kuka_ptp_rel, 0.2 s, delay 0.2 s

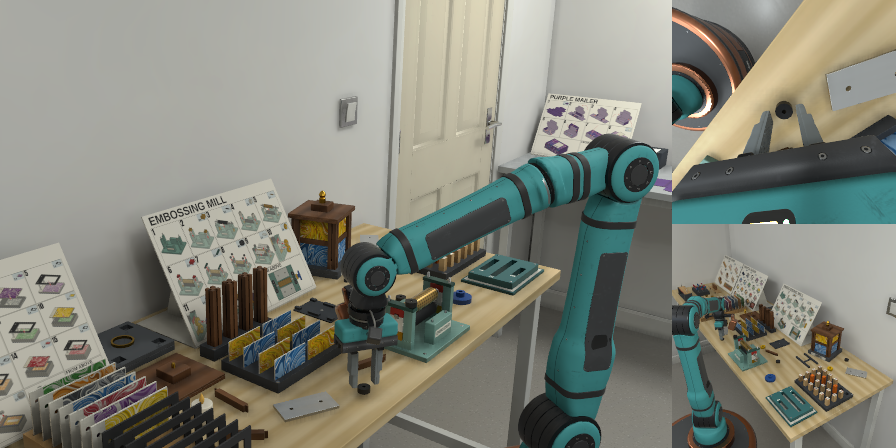R joints -44 -10 122 0 69 89, 399 321 31, 0 0 -100, 71 70 0, 34. Base. Camera -57 1508 756, 38 -87 -31, -91 -41 2

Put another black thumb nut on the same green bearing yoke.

PTP_REL {A1 0.00, A2 0.03, A3 0.06, A4 0.00, A5 -0.09, A6 0.00}
